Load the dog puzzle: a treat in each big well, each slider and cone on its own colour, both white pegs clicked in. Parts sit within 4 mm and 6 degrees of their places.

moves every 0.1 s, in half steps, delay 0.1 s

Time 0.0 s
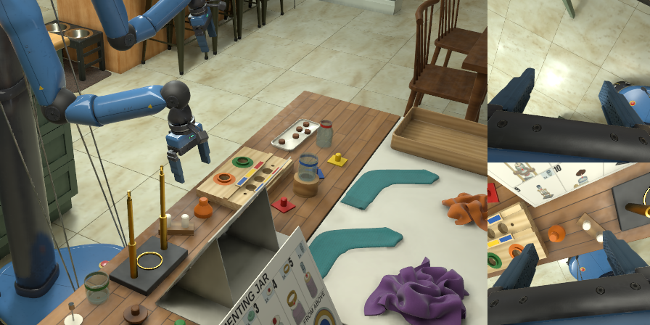C531 R477730614519598502437514423094e388689624 L479715812527595516478522405094e408688751

hold
R494490498498500498500
R482476495494502496500
R465456490490504492500
R451436484485504489500
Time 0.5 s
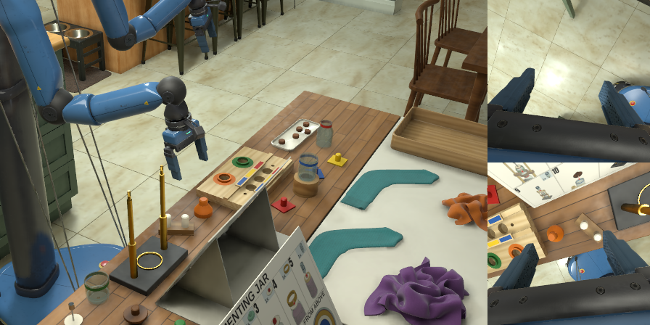C531 R473725612523597497437512424094e384690625 L479716812527595516478522405094e408688751

R441426479481504487500 L498498500
R435424473479504485500
R430434461477506485500
R429450445475508485500
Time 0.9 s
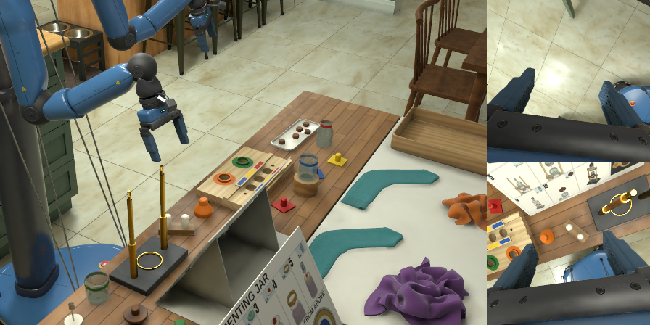C531 R459708606533592481435508424094e369692627 L479715812527595516478522405094e408688751

R449452434473508485500
R477440435473508485500
R495442448477506487500
R504456464484504491500
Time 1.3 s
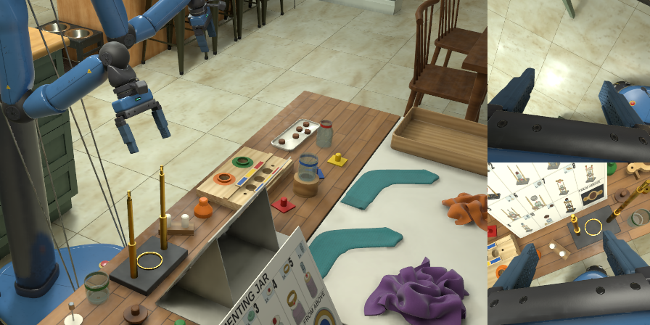C531 R451698594541584464432502427094e362692628 L478715812527595516478522405094e408688751

R507474480490504494500
R504488492
hold
hold
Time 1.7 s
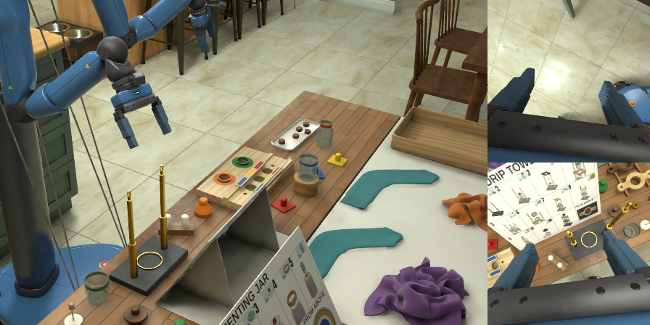C531 R452693590543580458430500428094e363692628 L479715812527595516478522405094e408688751

R498500500502506496500
R500500500517534481500
R500500500536564466500
R500500500544578460500
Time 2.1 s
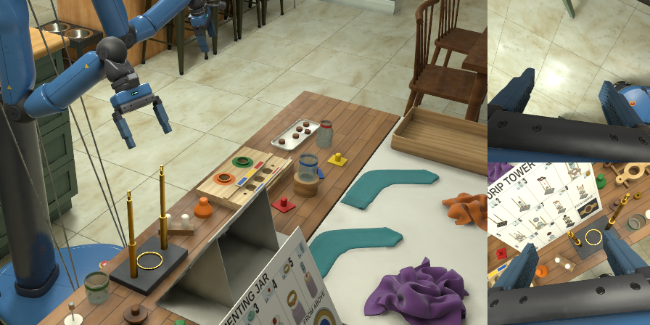C531 R452693590543580458419514443094e362692628 L479715812527595516478522405094e408688751

R500500500544580458500
R500500500542580458500
R500500500544580458500
R500500500544580458500
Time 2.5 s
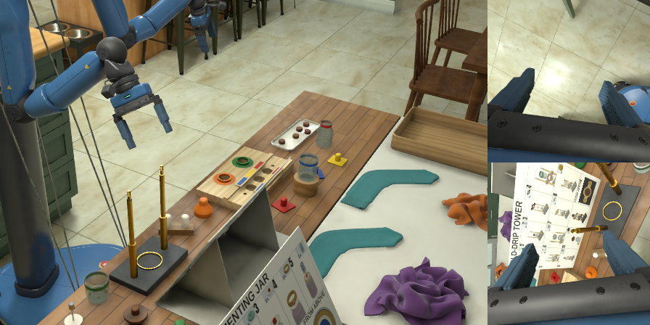C531 R452693590544580458418554518094e362692628 L479715812527595516478522405094e408688751

R500500500544580460500
R500500500544580458500
R500500500544580458500
R498500500544580458500
